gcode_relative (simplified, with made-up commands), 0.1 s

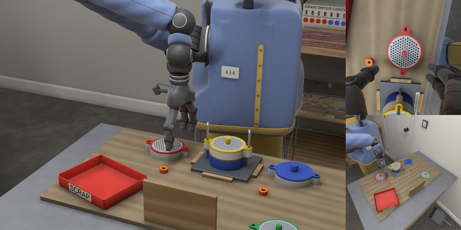R 515 -179 87, 1 0 -100, -97 24 -1, 122, tips 0 -74 176, 15 71 178, -15 71 178. Base. Camera 2094 102 874, -90 -17 -41, -18 98 -1

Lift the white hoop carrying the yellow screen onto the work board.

G91 G1 X5.8 Y21.5 Z5.5 A0.0 B0.0 C0.0 S123.1
